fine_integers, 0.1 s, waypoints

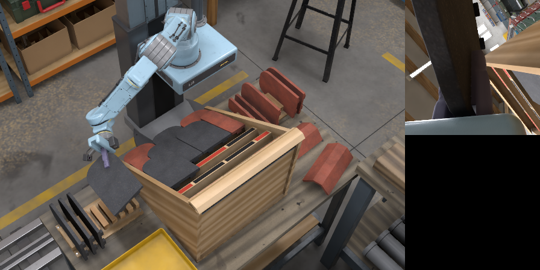R 406 -582 231, 90 -43 -7, 14 44 -89, 11. Base. Camera 1322 -985 1723, -44 39 -81, 64 76 2
40618,-58167,23094,-5717,16849,-11492,1059,0,0,0

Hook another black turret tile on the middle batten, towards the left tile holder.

42338,-56037,24917,-7130,15045,-14361,0,-4,-22,0
